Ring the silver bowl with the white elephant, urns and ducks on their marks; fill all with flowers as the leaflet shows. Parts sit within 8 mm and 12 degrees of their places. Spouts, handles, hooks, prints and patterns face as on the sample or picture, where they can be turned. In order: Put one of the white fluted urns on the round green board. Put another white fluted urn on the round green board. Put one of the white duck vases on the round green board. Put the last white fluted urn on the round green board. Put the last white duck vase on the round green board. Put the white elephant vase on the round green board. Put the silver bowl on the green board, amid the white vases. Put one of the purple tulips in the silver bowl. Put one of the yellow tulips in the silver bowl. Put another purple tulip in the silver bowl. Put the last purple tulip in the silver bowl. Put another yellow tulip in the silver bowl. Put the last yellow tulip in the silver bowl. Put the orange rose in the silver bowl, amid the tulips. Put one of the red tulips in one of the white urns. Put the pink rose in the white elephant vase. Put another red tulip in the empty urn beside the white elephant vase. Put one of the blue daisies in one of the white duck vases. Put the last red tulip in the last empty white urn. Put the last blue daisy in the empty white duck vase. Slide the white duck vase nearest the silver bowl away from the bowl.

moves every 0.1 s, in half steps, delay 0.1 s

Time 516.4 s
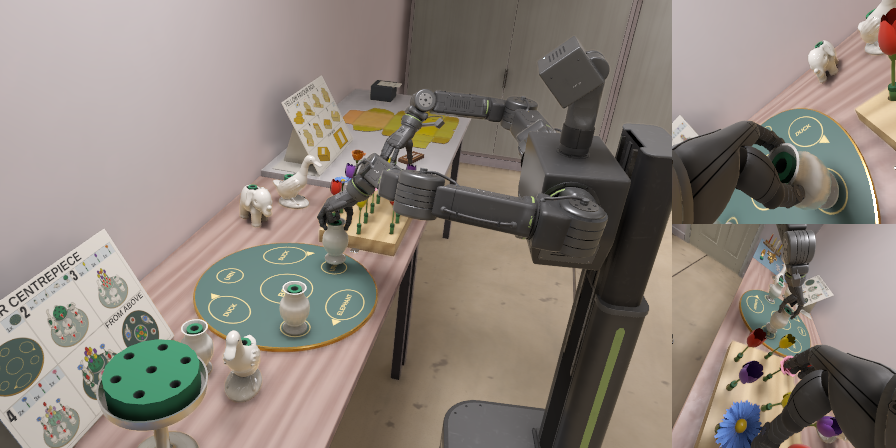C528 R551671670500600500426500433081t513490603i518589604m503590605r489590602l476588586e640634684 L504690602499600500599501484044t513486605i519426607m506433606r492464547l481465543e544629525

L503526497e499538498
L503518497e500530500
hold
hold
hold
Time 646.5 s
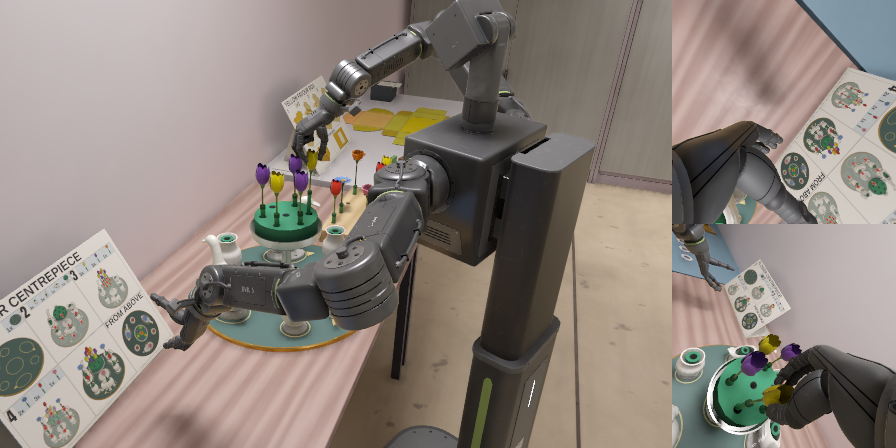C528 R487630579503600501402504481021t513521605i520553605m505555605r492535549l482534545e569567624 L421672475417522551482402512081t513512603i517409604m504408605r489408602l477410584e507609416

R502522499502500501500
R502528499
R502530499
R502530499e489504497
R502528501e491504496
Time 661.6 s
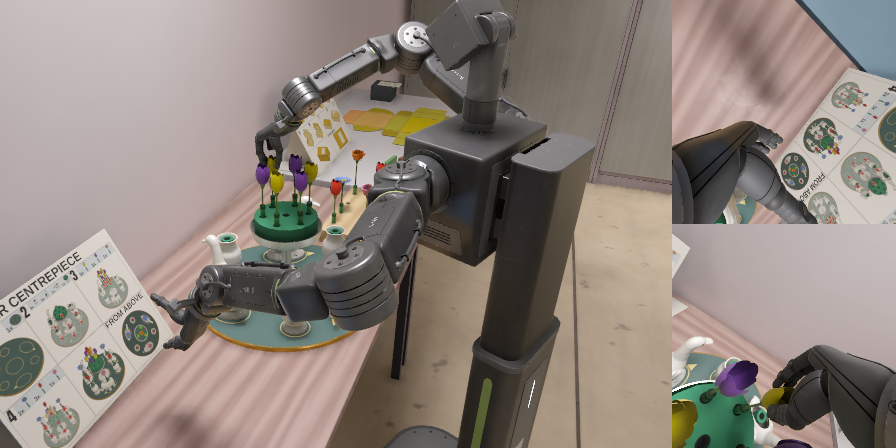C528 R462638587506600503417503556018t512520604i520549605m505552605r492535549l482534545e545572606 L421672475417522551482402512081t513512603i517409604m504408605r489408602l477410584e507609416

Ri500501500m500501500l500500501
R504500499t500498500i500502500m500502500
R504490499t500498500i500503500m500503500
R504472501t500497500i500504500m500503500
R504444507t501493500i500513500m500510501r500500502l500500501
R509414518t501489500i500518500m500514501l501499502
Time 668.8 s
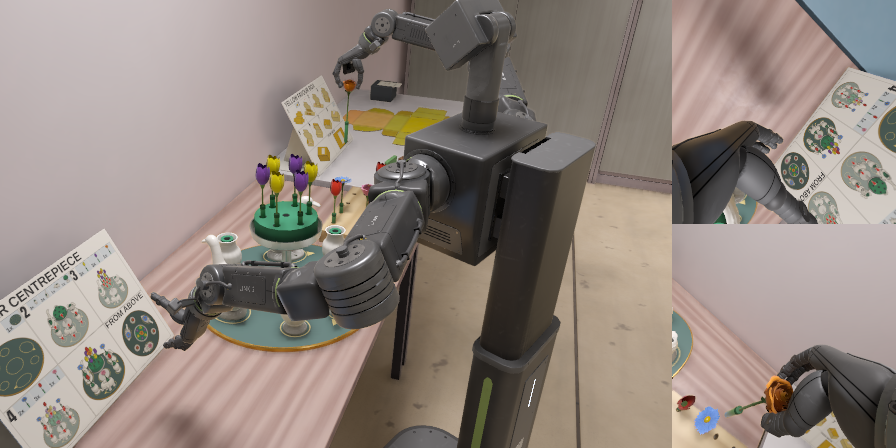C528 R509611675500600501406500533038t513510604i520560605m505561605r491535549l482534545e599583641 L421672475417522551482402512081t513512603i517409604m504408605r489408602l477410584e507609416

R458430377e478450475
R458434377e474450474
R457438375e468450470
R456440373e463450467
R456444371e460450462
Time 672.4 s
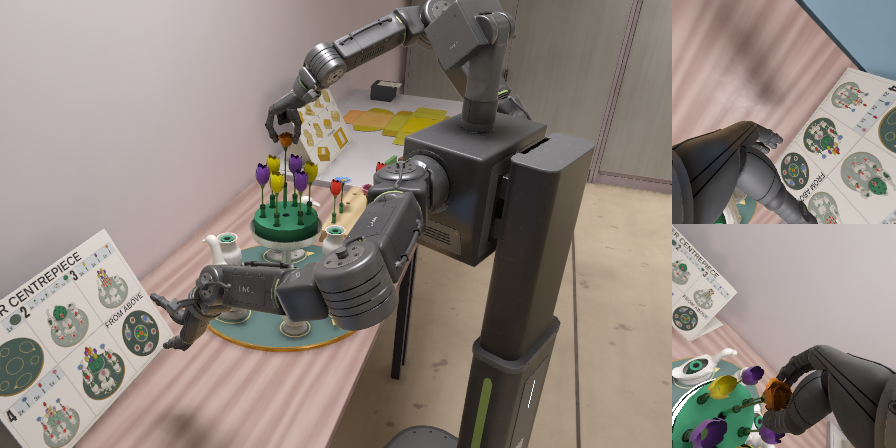C528 R471618576502600505405501533033t513512605i520557605m506558606r491535549l482534545e557557604 L421672475417522551482402512081t513512603i517409604m504408605r489408602l477410584e507609416

hold
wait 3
R504508501502500499500t502507499m499495498
R504518501e493498490
R504524501e491500490
R504522499e491502492
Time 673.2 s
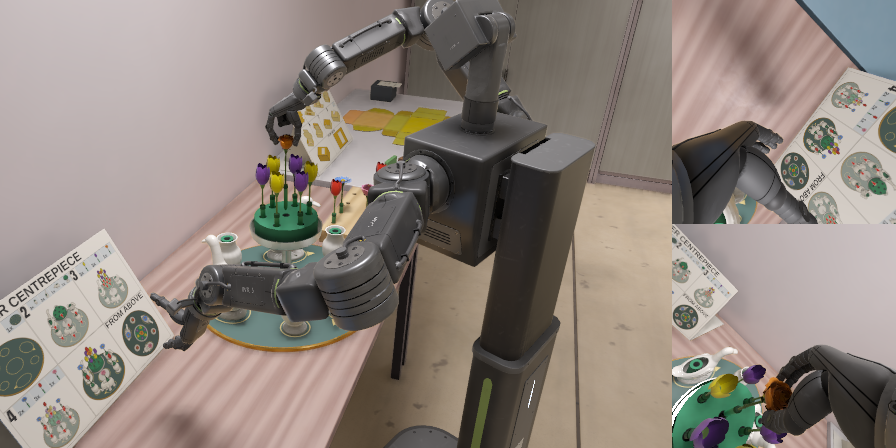C528 R471619576503600506405501532033t514512604i520557605m505558605r491535549l482534545e557557603 L421672475417522551482402512081t513512603i517409604m504408605r489408602l477410584e507609416

R504520499t499507499m500497499
R504518501
R502514501
hold
hold
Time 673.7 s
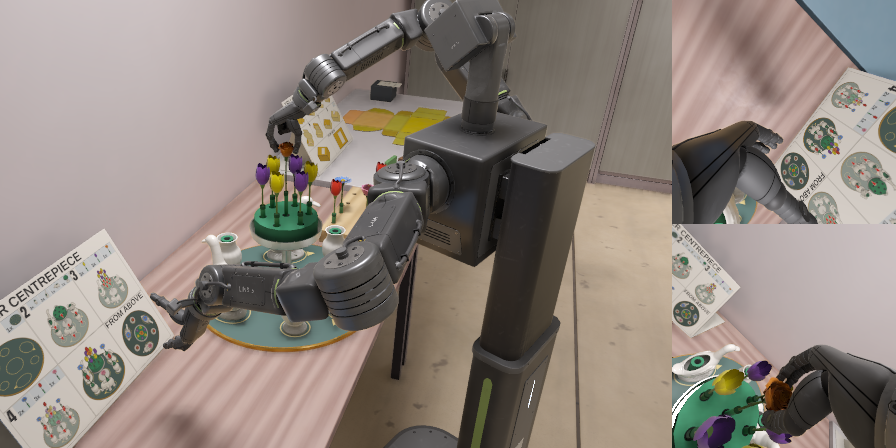C528 R471624576503600506405501533033t514512604i520557605m505558605r491535549l482534545e556558603 L421672475417522551482402512081t513512603i517409604m504408605r489408602l477410584e507609416

hold
hold
R504504501
R504510501t499508500m500496499l500501499
R504516501
R504516499
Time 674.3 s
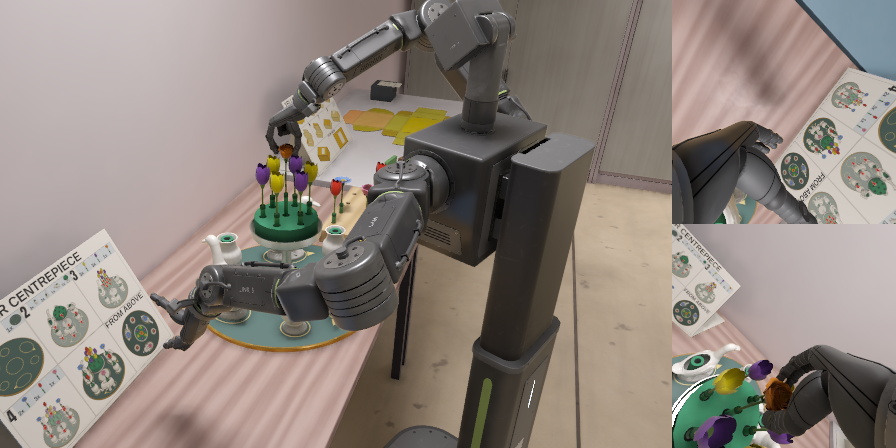C528 R471625576503600506405501533033t513512604i520557605m505558605r491535549l482534544e555558603 L421672475417522551482402512081t513512603i517409604m504408605r489408602l477410584e507609416

R504512499t500509499i500495499m500495498
hold
hold
hold
Rt500506500i499498500m500497500
R504500501t500502500i500499500m500499500
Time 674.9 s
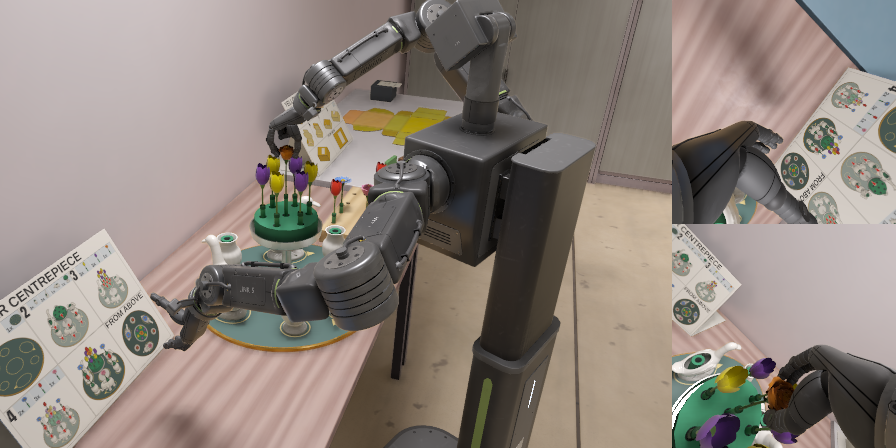C528 R471627576503600506405500533031t512513604i520555605m505557605r491535548l481535544e555558603 L421672475417522551482402512081t513512603i517409604m504408605r489408602l477410584e507609416

Rt500499500i500501500m500501500
Rt500499500i500501500m500501500
R502498499t500498500i500502500m500502500
Rt500498500i500503500m500503500
Rt500494500i500508500m500507500r500500501l500500501
Rt500490500i500515500m500513500r500500503l501498502
R504496501t500488500i500517500m500515500l500499502
R504494501t501493500m500511500r500500503l501498503
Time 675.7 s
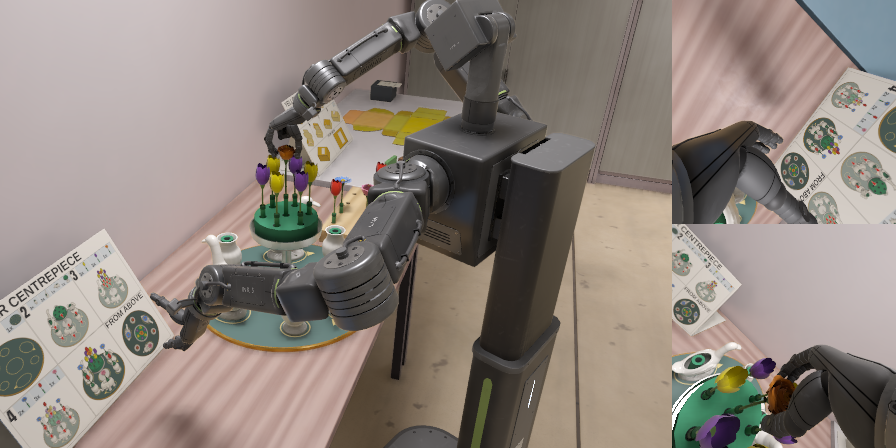C528 R471627576503600506405501533047t512506605i520565605m505566605r491535550l482534545e555558603 L421672475417522551482402512081t513512603i517409604m504408605r489408602l477410584e507609416

R504482501t501499500i500506500r500500503
R504468501r500500502l501499502
R502458501r500500502
R506456500l500500501
R521462494498500492500l500500501
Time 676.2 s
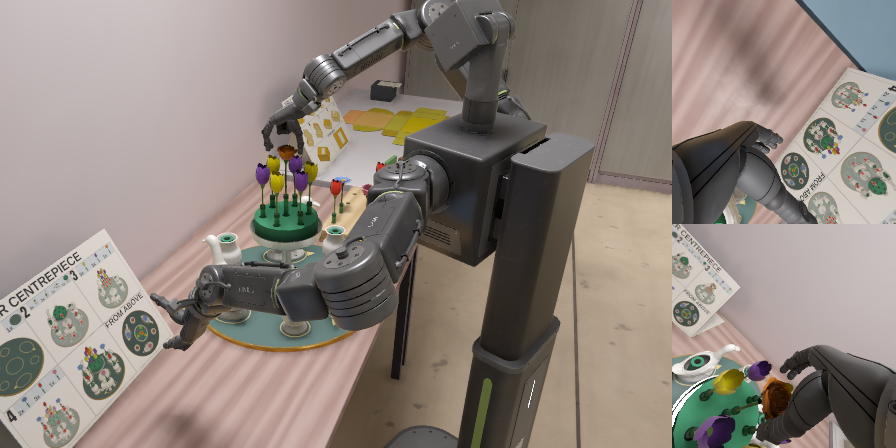C528 R471623576503600506405501533064t513501605i520577605m505577605r492535554l482532548e556558603 L421672475417522551482402512081t513512603i517409604m504408605r489408602l477410584e507609416

R540472486495502485500r500499501e514486498
R553480482494502479500l500500501
R556488479494502479500
R544500485495500485500
R527512492
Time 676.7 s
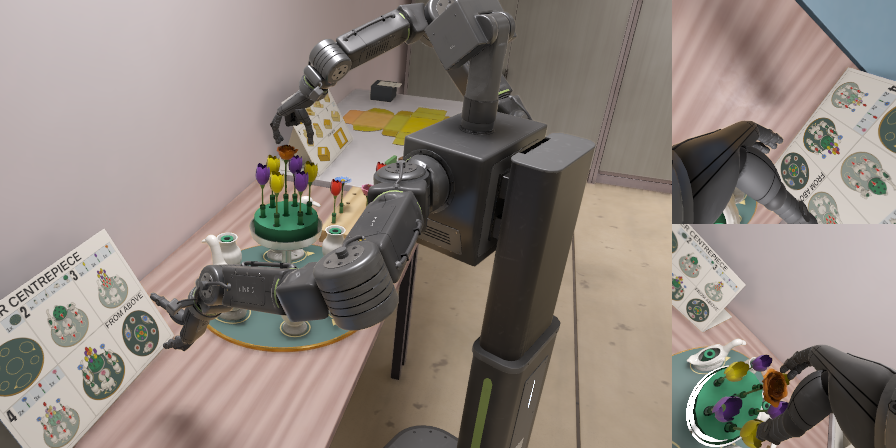C528 R478617573512599503406510533063t513501605i520577605m505577605r492534555l482532550e559555604 L421672475417522551482402512081t513512603i517409604m504408605r489408602l477410584e507609416

R512520497499500496500
R504524499
R504530501
R502532501
R502532501
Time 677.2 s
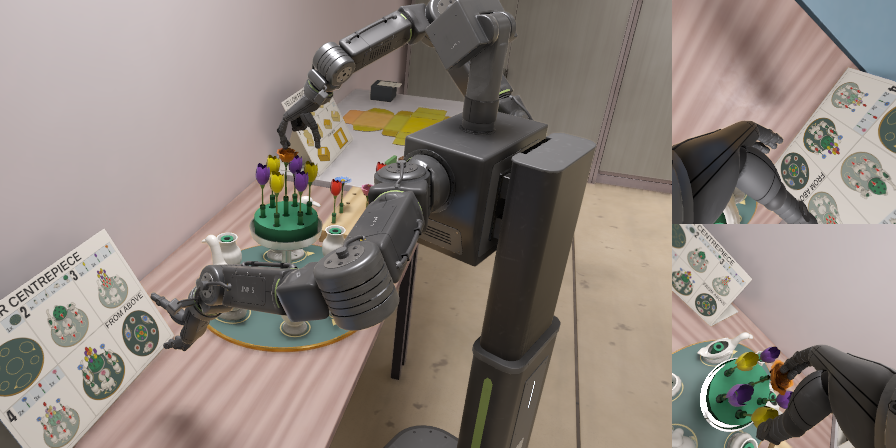C528 R481620572515599502407514533063t513501605i520577605m505577605r492534555l482532550e559556604 L421672475417521551482402512081t513512603i517409604m504408605r489408602l477410584e507609416

R502532501
R504532501
R504530501i499500500e490506495
R504524501m500501500e492504494
hold
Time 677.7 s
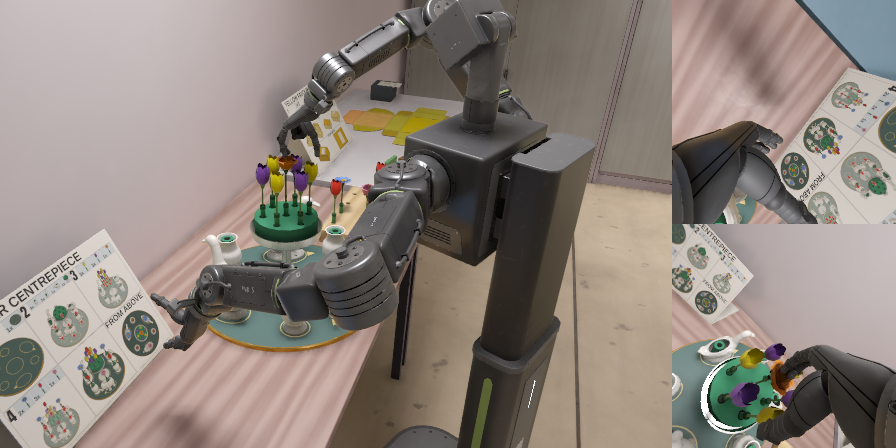C528 R481625572514599502407513533064t513501605i520578605m505577605r492534555l482532550e558557605 L421672475417521551482402512081t513512603i517409604m504408605r489408602l477410584e507609416

hold
Ri501499501
hold
hold
Ri501499500
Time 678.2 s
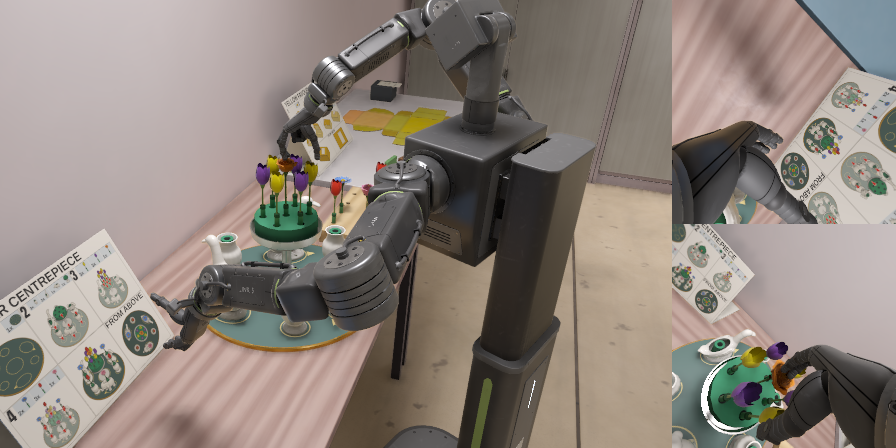C528 R481626572515599502407513533064t513501605i519578606m505578605r492534555l482532550e557557604 L421672475417522551482402512081t513512603i517409604m504408605r489408602l477410584e507609416

hold
R503496503i501499500
R504476505i501499500
R505448511499496498500
R509416522498492501500
R515408545499486502500i499500500e546492535
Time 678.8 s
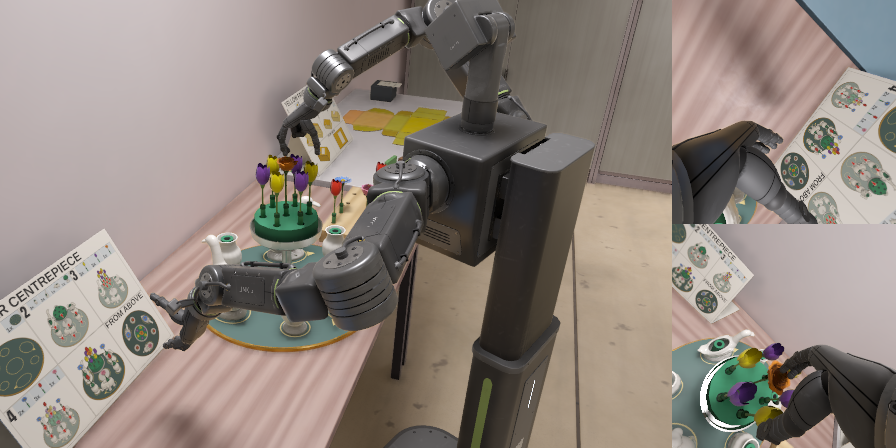C528 R481622573516599502406514532064t513501605i521577605m505578605r492534555l482532550e558557605 L421672475417522551482402512081t513512603i517409604m504408605r489408602l477410584e507609416

R524424576499478504500e559504558
R532456603499470504500e567522578
R537492620499466504500e569542594
R539522626497464505500e570558596
R537544627497462505500e567570593
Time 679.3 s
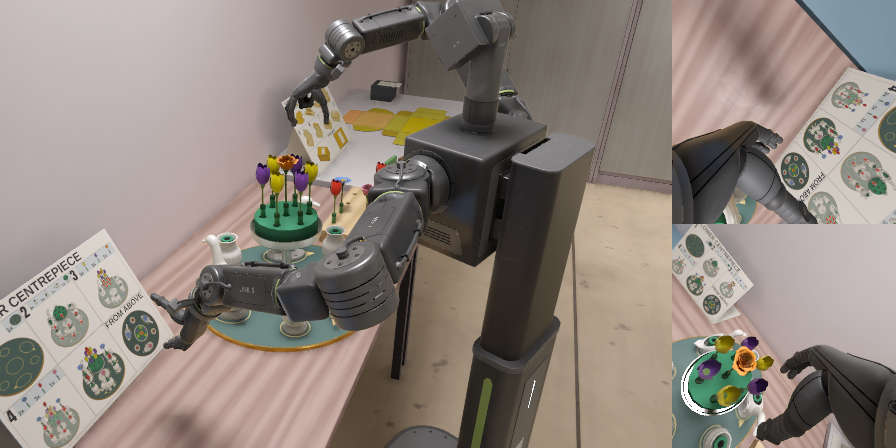C528 R486611591513599504402512515064t513501605i520577605m505578605r492534555l482532550e570559617 L421672475417522551482402512081t513512603i517409604m504408605r489408602l477410584e507609416

R538558622497462505500e564576583
R537568618499464504500
R538576614499464504500
R537582610497464505500
R535586606497464505500
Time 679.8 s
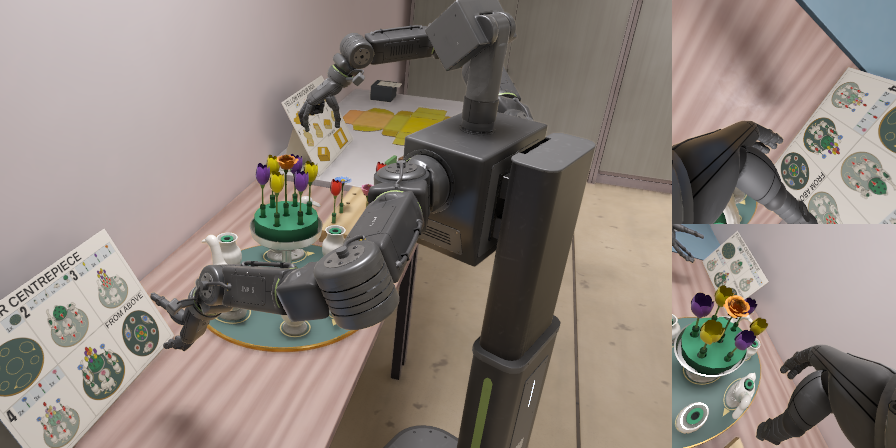C528 R493624615508600504401509488064t513501605i520577605m505578605r492534555l482532550e584574635 L421672475417522551482402512081t513512603i517409604m504408605r489408602l477410584e507609416

R535590604497464505500
R534594601497464505500e530582531
R533598597497464503500e524580524
R531602593497464503500e514578519
R530608589497464503500e500576515
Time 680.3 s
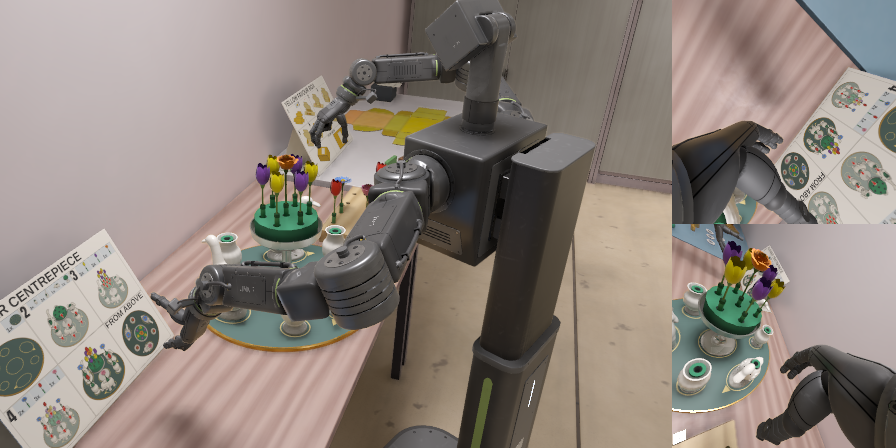C528 R499643636505600502407505463064t513501605i520577605m505578605r492534555l482532550e592592643 L421672475417522551482402512081t513512603i517409604m504408605r489408602l477410584e507609416

R529612583497464503500
R526616576497464503500
R522610562497466503500
R518596549499470502500
R513572531499478502500
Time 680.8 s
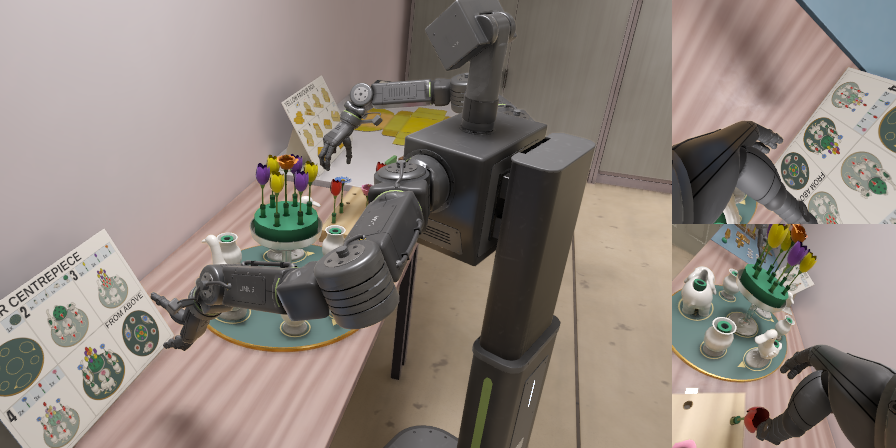C528 R504666652503600500419502441064t513501605i520577605m505578605r492534555l482532550e590608645 L421672476417522551482402512081t513512603i517409604m504408605r489408602l477410584e507609416

R509542516
R504518507501494502500
hold
R502498499
hold
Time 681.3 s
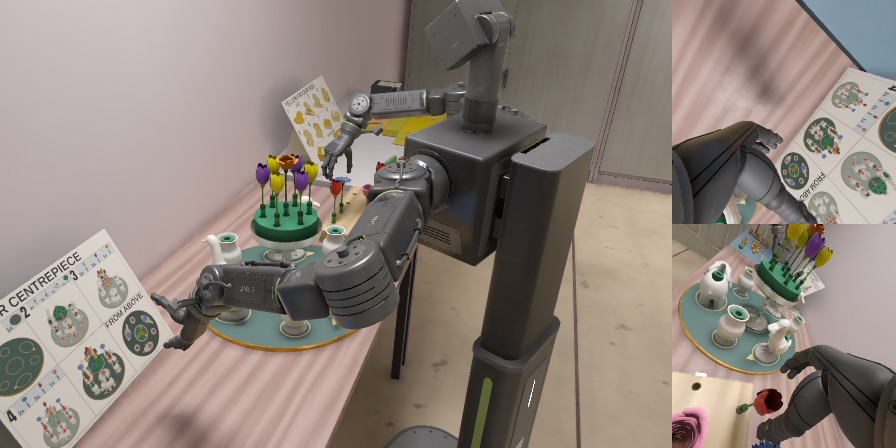C528 R505673655501600499424501435064t513501605i520577605m505578605r492534555l482532550e587615645 L421672475417522551482402512081t513512603i517409604m504408605r489408602l477410584e507609416

R502500499t500502500i500498500m500497501
R500518500t500505500i500496500m500495501
R496540501501500502500i500496500m500495500e486512496
R496552501t500505500i500496500m500495500e484518494
R496550501t500505500i500496500m500495500e484522494
R500534500502500501500i500495500m500495500
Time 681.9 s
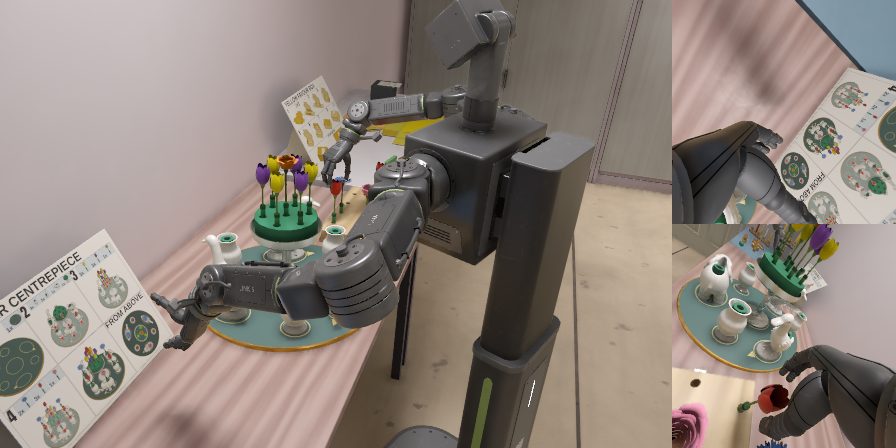C528 R504679655501600499424500435053t513507605i520572605m505571605r492534555l482532550e586616644 L421672475417521551482402512081t513512603i517409604m504408605r489408602l477410584e507609416

Rt499504500i500495500m500495500
Rt499504500i500495500m500495500
Rt500504500i500495500m500495500
R502500499t500504500i500495500m500495500
Rt500504500i500495500m500495500
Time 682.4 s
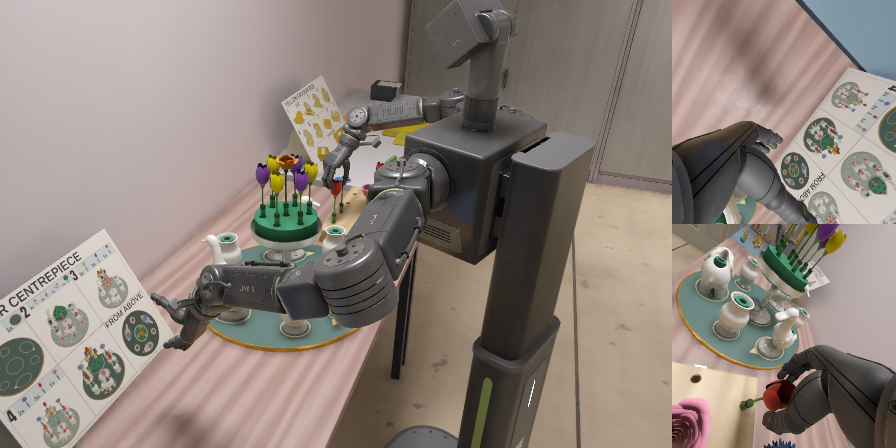C528 R504682655500600501424500435039t513513605i520564605m505563605r492534555l482532550e585618644 L421672475417522551482402512081t513512603i517409604m504408605r489408602l477410584e507609416

Rt500504500i500495500m500495500
Rt500504500i500495500m500495500
Rt500505500i500495500m500495500
Rt500505500i500494500m500499500
Rt500502499i500499499m500498499
Rt501507499i500497499m500496499r500500499l500501499
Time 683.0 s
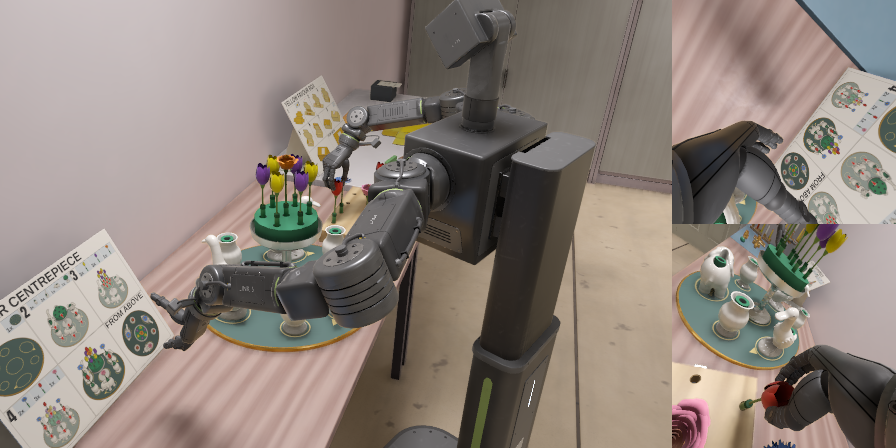C528 R504682655500600501424501435027t513517605i520557606m505557606r492534555l482532550e585619644 L421672475417522551482402512081t513512603i517409604m504408605r489408602l477410584e507609416

R502490501t501506499i500498499m500496499r500500497l501500498
R504470501498500501500t501507499i500497500l501500498
R504440499t500506499l501500498
R504404499i499496499r500500498
R502378491t500506499m500496499r500500498l500501498e516444506 Le499500502
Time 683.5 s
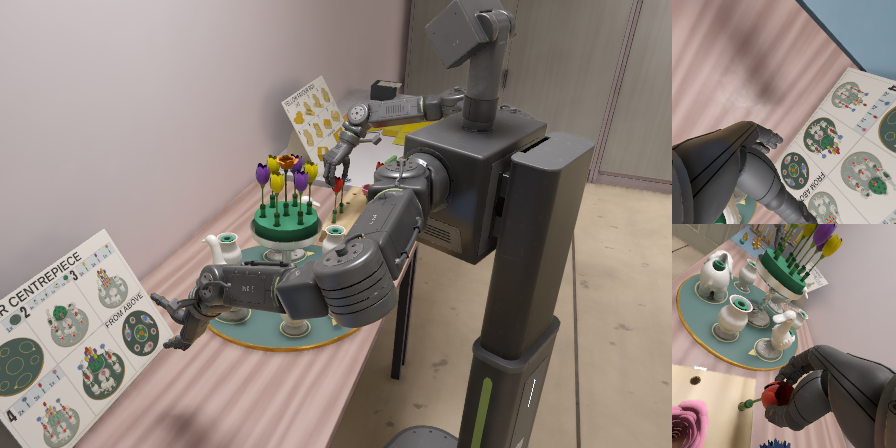C528 R504679655500600500424500435026t513519605i520557606m505557606r492534552l482533547e586617644 L421672476417522551482402512081t513512603i517409604m504408605r489408602l477410584e507609416

R503364480e518432503
R502368456t500507499r500501498 Le500506500
R502382429l500501499
R502404401
R502424380
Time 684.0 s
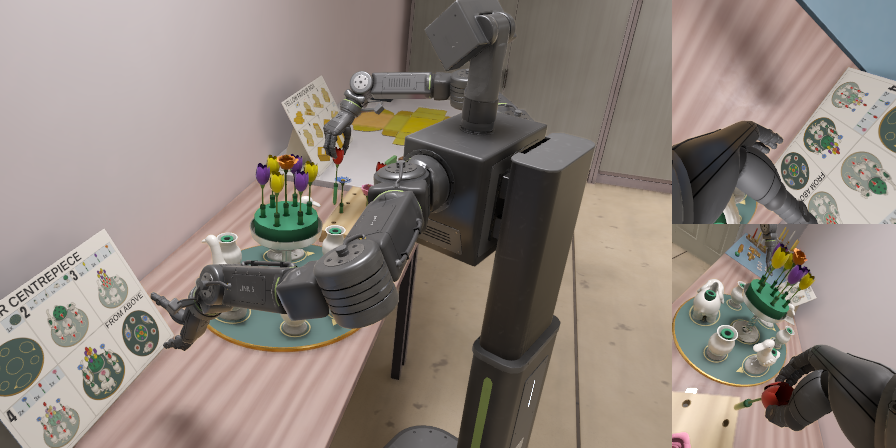C528 R504653649500600500424500435024t513519605i519556605m505556606r492535550l482534545e590605645 L421672476417522551482402512081t513512603i517409604m504408605r489408602l477410584e507609416

R503444368
R503460360
R502480358e498468494
R502502358t500507499i500496500m500496499
R501522370
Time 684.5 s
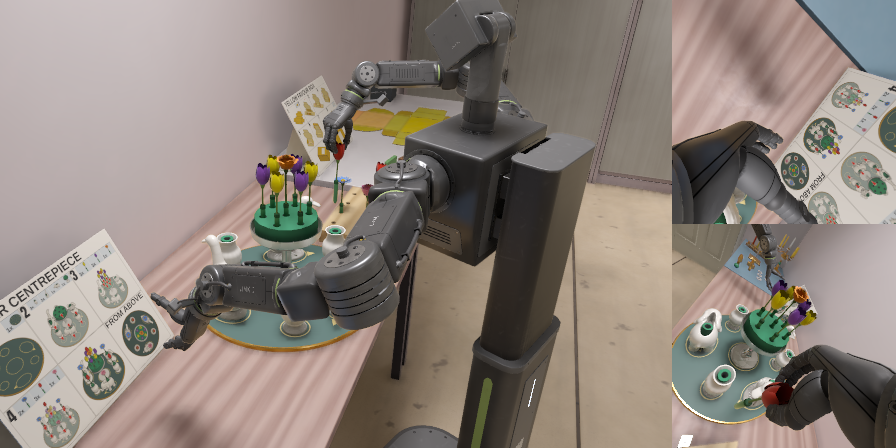C528 R504642623500600501424501435023t513520605i519556605m505556605r492535549l482534545e594597644 L421672475417522551482402512081t513512603i517409604m504408605r489408602l477410584e507609416

R503540397
R504542430
R503532462
hold
hold
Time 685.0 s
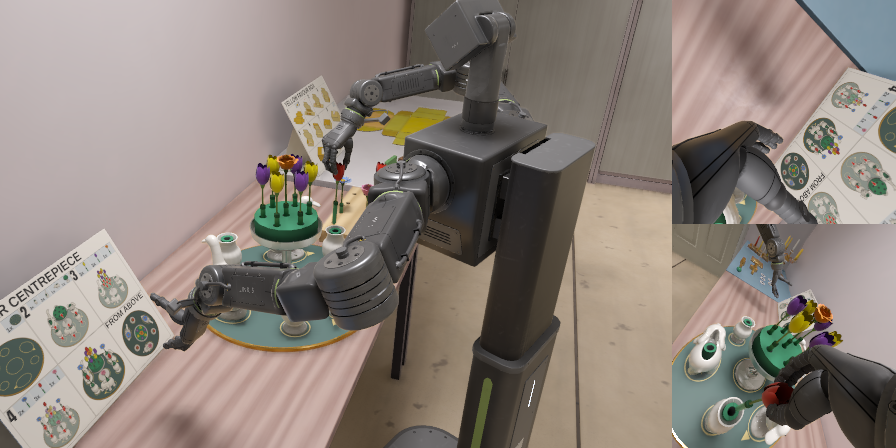C528 R504648604501600500424501435022t513520605i520555606m505555606r492535549l482534545e590595644 L421672475417522551482402512081t513512603i517409604m504408605r489408602l477410584e507609416

hold
hold
hold
hold
hold
R504500499504500499500
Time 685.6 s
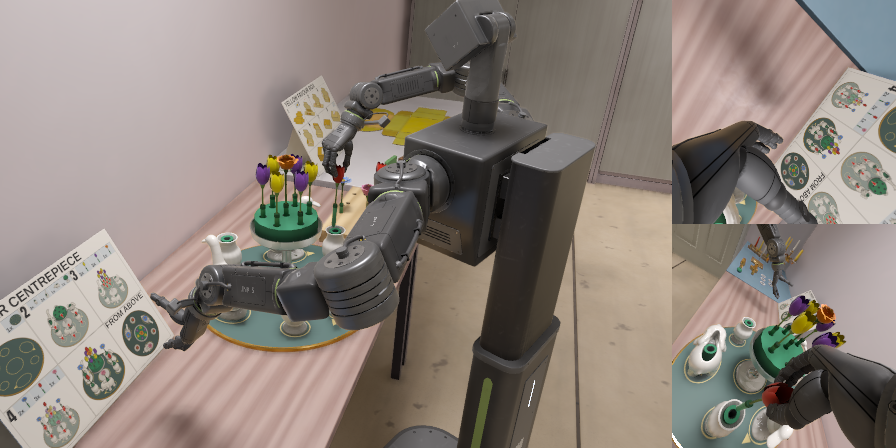C528 R503649603500600500424500435021t512521605i520555606m505555606r492535549l482534545e589596644 L421672475417522551482402512081t513512603i517409604m504408605r489408602l477410584e507609416

R504504499505500496500
R503506497505500496500
R502508499
R502510499
R504514501
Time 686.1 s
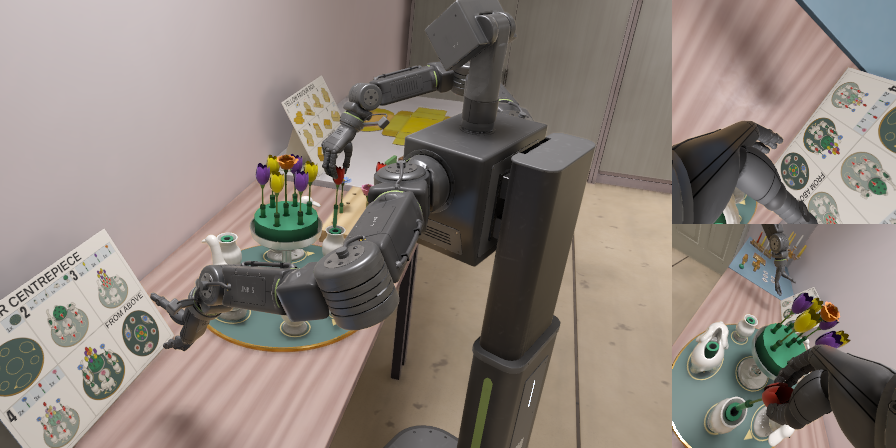C528 R504650603502600503424503435021t512521605i520554606m505555606r492535549l482534545e588595643 L421672475417522551482402512081t513512603i517409604m504408605r489408602l477410584e507609416

R504516501t501508499i500496499m500494499
R504518501
R502514499
Re493496498
hold
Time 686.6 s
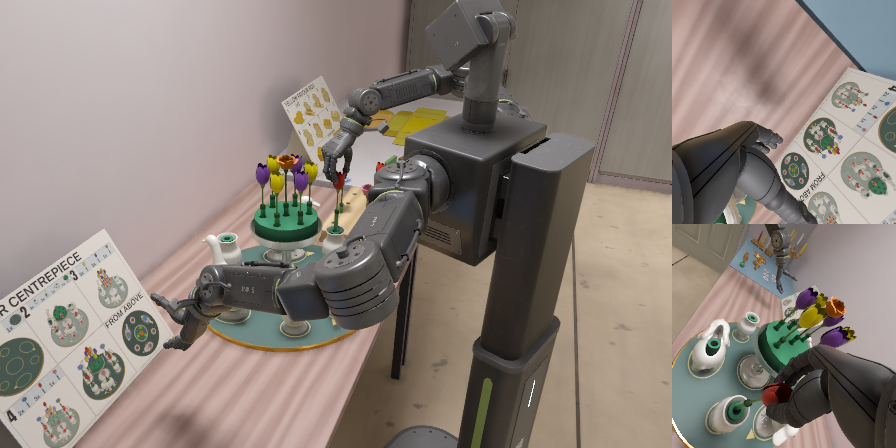C528 R504653603502600503424503435020t513521605i520554606m506554606r492535549l482534545e588597644 L421672475417522551482402512081t513512603i517409604m504408605r489408602l477410584e507609416

hold
hold
hold
R504506501502500499500
R504516501
R504524501
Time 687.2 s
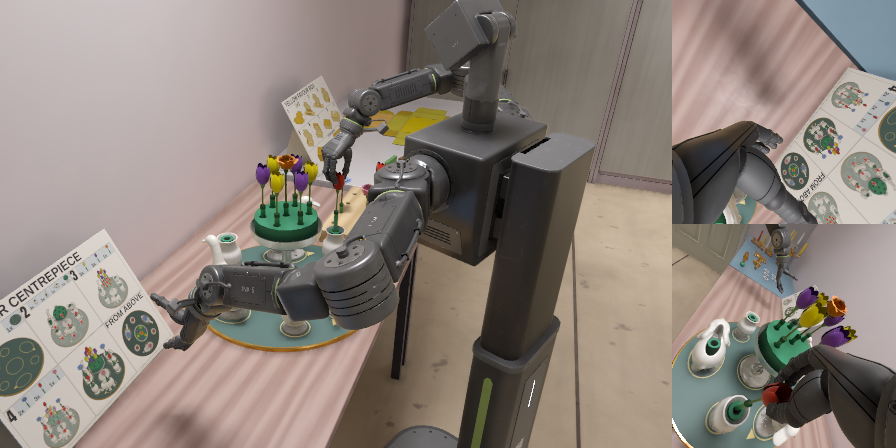C528 R504654603502600503424504435020t513521605i520554606m506554606r492535549l482534545e588596643 L421672475417522551482402512081t513512603i517409604m504408605r489408602l477410584e507609416

R504528499
R504530499
R502530501
R502526501
R502522501
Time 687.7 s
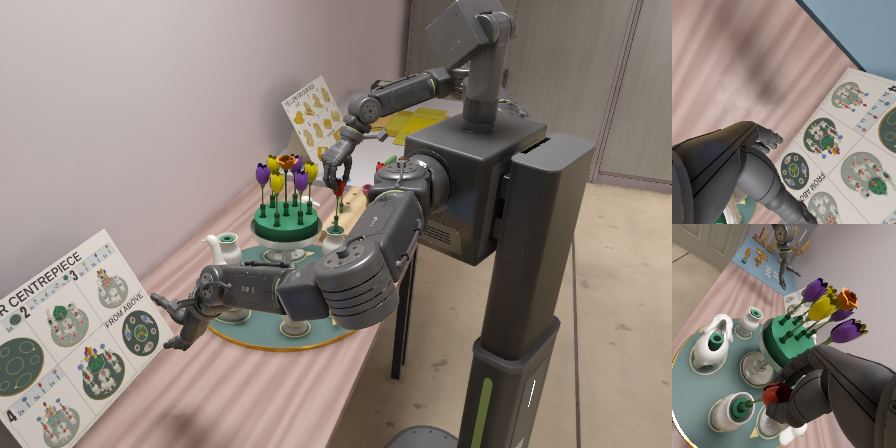C528 R504659603503600504424504435020t513521605i520554606m506553606r492535549l482534545e587598644 L421672475417522551482402512081t513512603i517409604m504408605r489408602l477410584e507609416

R502514499
R502508499
hold
hold
R502500501t500504499i500499500m500498499
Rt500499500i500501500m500499500
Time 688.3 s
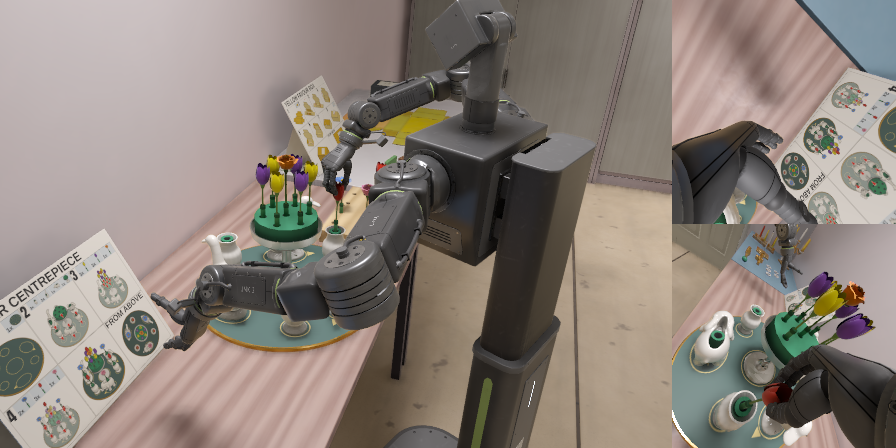C528 R504662603503600504424504435019t513521605i520553605m506553606r492535549l482534545e586599644 L421672475417522551482402512081t513512603i517409604m504408605r489408602l477410584e507609416

R502498499m500501500
R504494499t500499500i500502500m500502500
R504480499t500498500i500503500m500503500
R502460499t500497500i500503500m500503500
R503426503t500493500i500508500m500509500r500500502l500500501e509468495
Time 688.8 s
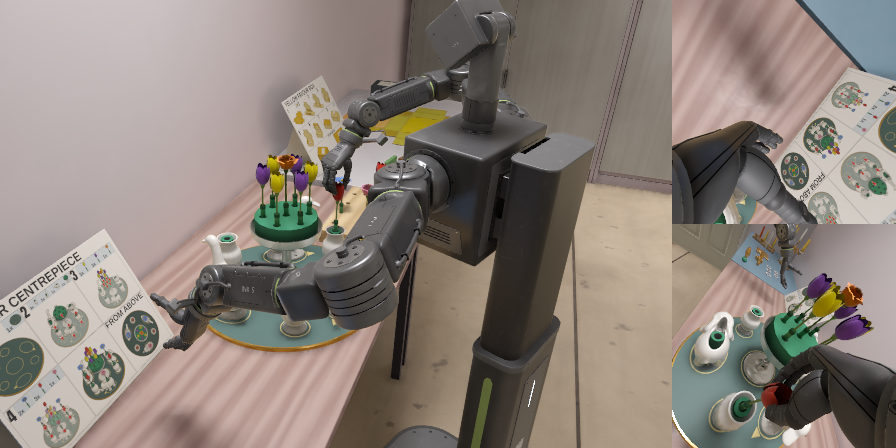C528 R504660603503600504424504435025t513518605i520556606m506556606r492535549l482534545e586599644 L421672475417522551482402512081t513512603i517409604m504408605r489408602l477410584e507609416

R505402509t500489500i500513500m500514500r500500503e517460495
R515396531t500486499i500516499m500517499r500500503e532464497
R530410558t500484499i500517499m499517499r500500502l501498503e548478500
R544446587498500501500t500490500i500512500r500500502
R555482609
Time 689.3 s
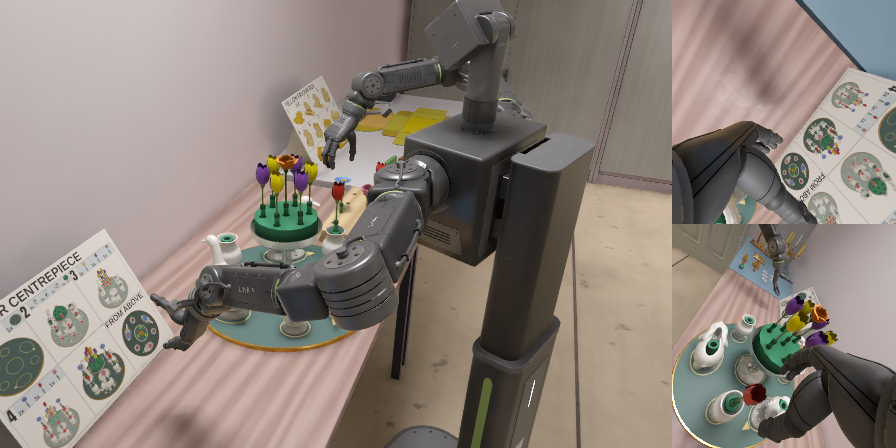C528 R506642609502600504424504435064t513501604i520577605m505577605r492535553l482533547e591593643 L421672475417522551482402512081t513512603i517409604m504408605r489408602l477410584e507609416

R558516619498500501500t500499500r500500501l500500502
R558540620498500501500r500499501l500500501
R557558617l500500501e551538504
R556570611r500499501
R554580605501500502500
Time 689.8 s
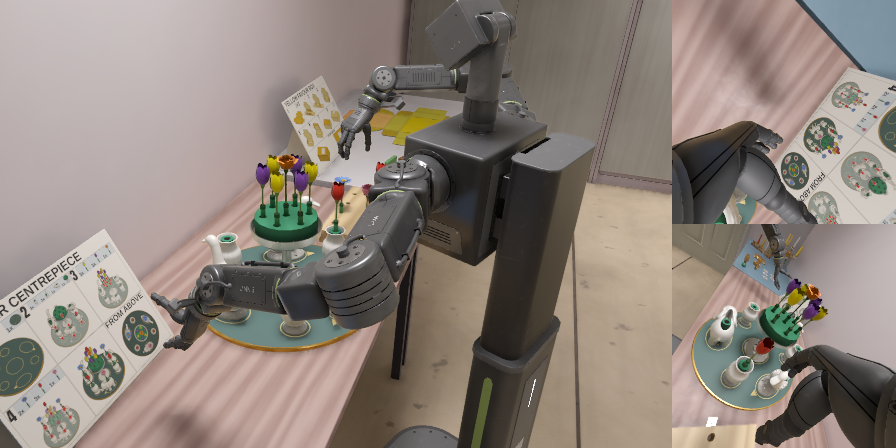C528 R517647633502600501424502435070t513498605i520581605m505581605r492534555l482532550e605600645 L421672476417522551482402512081t513512603i517409604m504408605r489408602l477410584e507609416

R550588600
R545598591498500501500
R540604578498500501500
R532598559e497536503
R523582541e492524502
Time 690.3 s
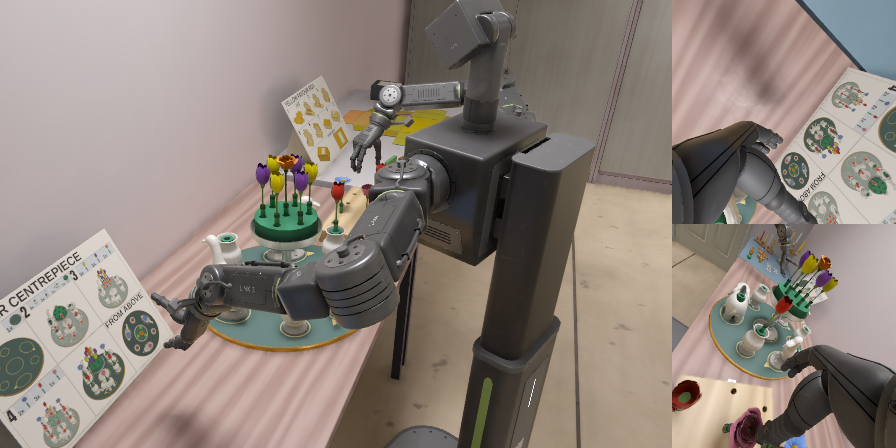C528 R526667651501600500424500434070t513498604i520581605m505581605r492534555l482532550e610609645 L421672476417522551482402512081t513512603i517409604m504408605r489408602l477410584e507609416

R515552523e492516500
hold
hold
hold
hold
hold
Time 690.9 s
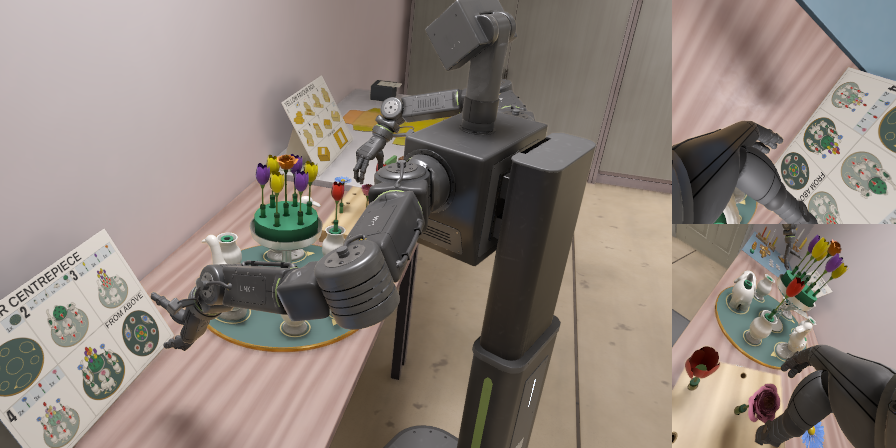C528 R528675656500600500424500435070t513498604i520581605m505581605r492534555l482532550e609612645 L421672475417522551482402512081t513512603i517409604m504408605r489408602l477410584e507609416

hold
hold
R499498498
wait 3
R502500499
hold
R502504499t500503500i500498500m500497500
R502524501t500505500i500495500m500495500
R501546502501500502500t500505500m500495500
R501556504t500505500i500495500m500495500
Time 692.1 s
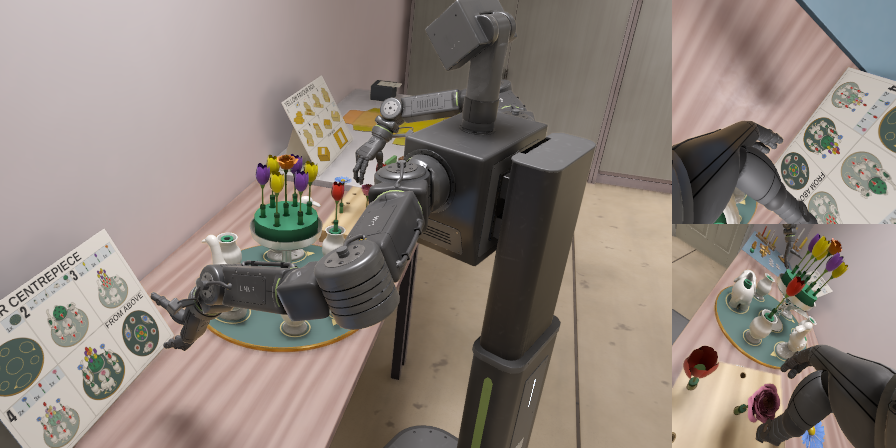C528 R528676656500600500424500435065t513501605i520579605m505578605r492534555l482532550e609613645 L421672475417522551482402512081t513512603i517409604m504408605r489408602l477410584e507609416

R501552504t500505500i500495500m500495500
R502534501t500505500i500495500m500495500
Rt500504500i500495500m500495500
Rt500504500i500495500m500495500
Rt500504500i500495500m500495500
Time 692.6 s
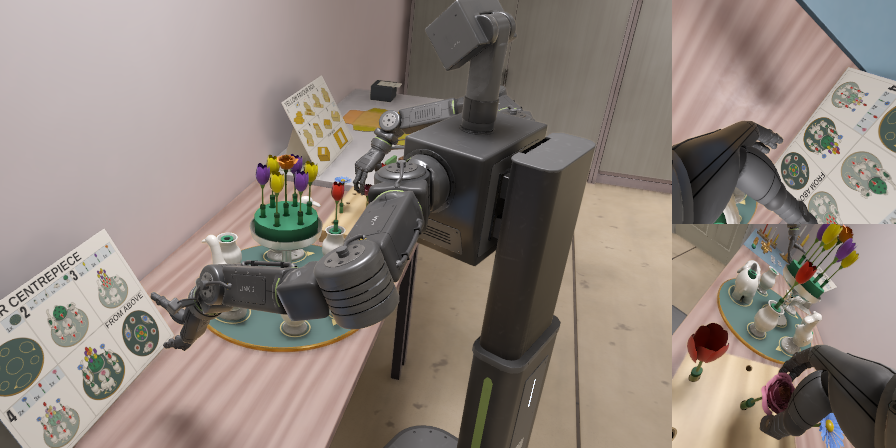C528 R528685656500600500424500435050t513508605i520571605m505570605r492534555l482532550e607617645 L421672476417522551482402512081t513512603i517409604m504408605r489408602l477410584e507609416

Rt500504500i500495500m500495500
Rt500499500i500498500m500501500
Rt500505500m500499500
Rt500508499i499498499m500498499r500500498l500501498
R502488499m500497499l501500498
R502466499498500501500i500496499m500496499r500500497l501500498
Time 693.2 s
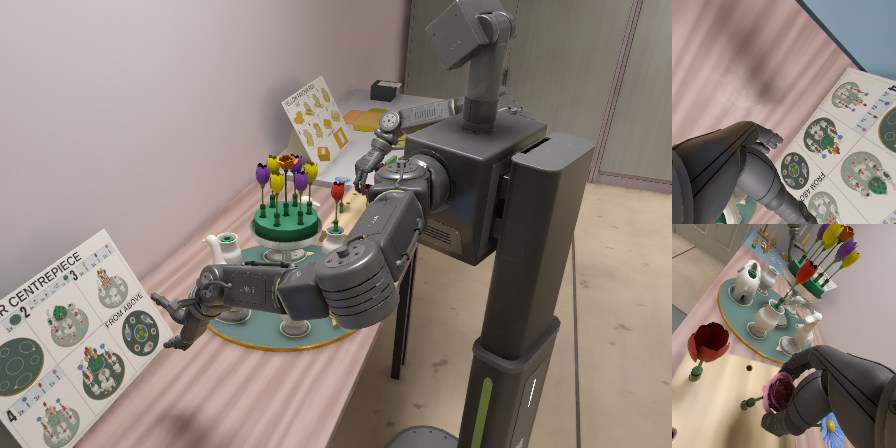C528 R528685656500600500424500435044t513511604i520567605m505567605r492534554l482533549e607617645 L421672476417522551482402512081t513512603i517409604m504408605r489408602l477410584e507609416

R501434498t500506500i500495500m500495500l500500498e509470502
R501400498i500496500r500500498l500500498
R500376492r500500498
R500362485
R497364468
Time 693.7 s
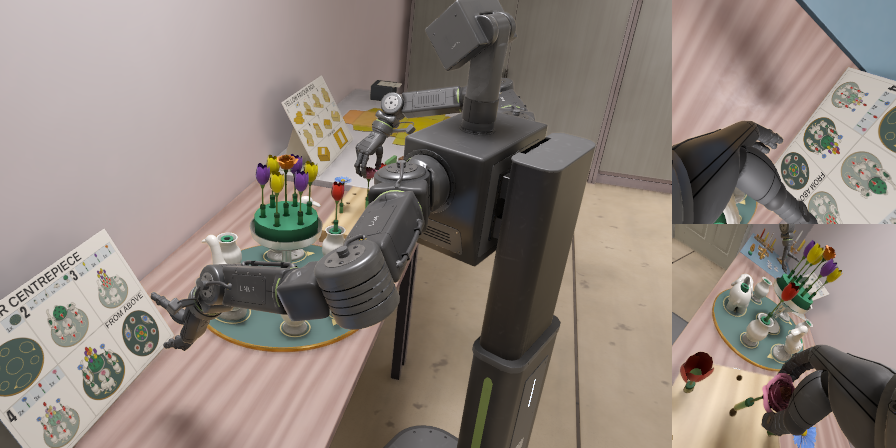C528 R527669655499600500424499435042t513511605i520566605m505566605r492533551l482533546e610611645 L421672476417522551482402512081t513512603i517409604m504408605r489408602l477410584e507609416

R494372443t500507499m500497499r500501499l500501499e515456495
R488390416e511456495
R484412394t501508499i500496500m500496499e509462495
R482434376e499468496
R479450366t500506500r499501499l500501499
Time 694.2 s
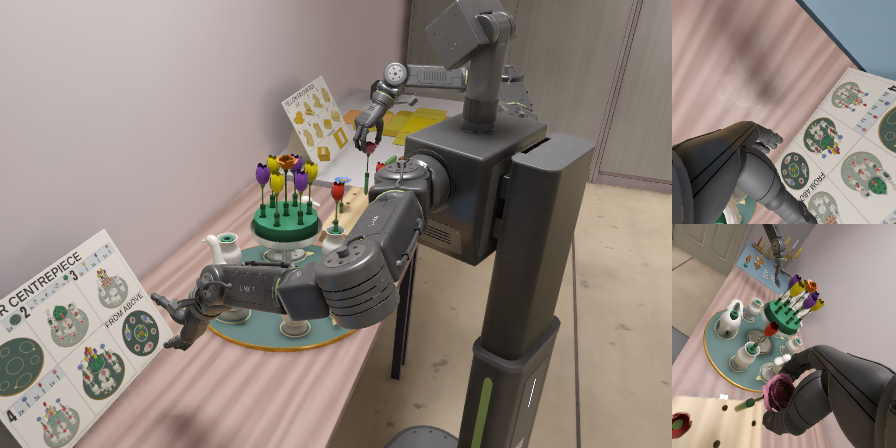C528 R525645641500600500424500435040t513512604i520565605m505566605r492534550l482534545e613602644 L421672475417522551482402512081t513512603i517409604m504408605r489408602l477410584e507609416

R480464360
R479474358
R479484356e465470500
R478492354e452466500
R478500354t500508499m500496499e439462497
